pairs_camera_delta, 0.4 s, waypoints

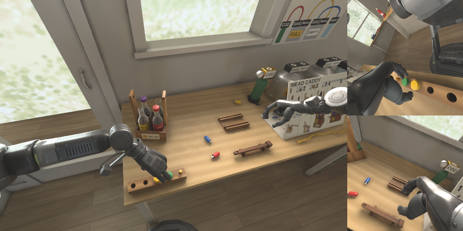R 422 22 637, -30 72 63, -28 -70 66, 36, tips 15 21 124, 24 72 125, 6 72 125, -10 40 66, -21 39 60. L -66 228 573, 9 57 81, -85 -38 36, 44, tips 15 -17 124, 24 -76 125, 6 -76 125, -10 -40 66, -21 -39 60. Base. Head -5 46. Camera 655, 0 -69 -72

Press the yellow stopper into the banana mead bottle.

R: position x=+56 y=+36 z=+8 rotation rx=-0.6 ry=-0.4 rz=+1.4 grip=+1 thumb thumb_x=+0 thumb_y=+0 thumb_z=+0 index index_x=+0 index_y=+0 index_z=+0 middle middle_x=+0 middle_y=+0 middle_z=+0 little little_x=+0 little_y=+0 little_z=-1 | L: position x=+0 y=+0 z=+0 thumb thumb_x=+0 thumb_y=+0 thumb_z=+0 ring ring_x=+0 ring_y=+0 ring_z=-1 little little_x=+0 little_y=+0 little_z=+0 | base forward=+0 left=+0 turn_left=+0.0
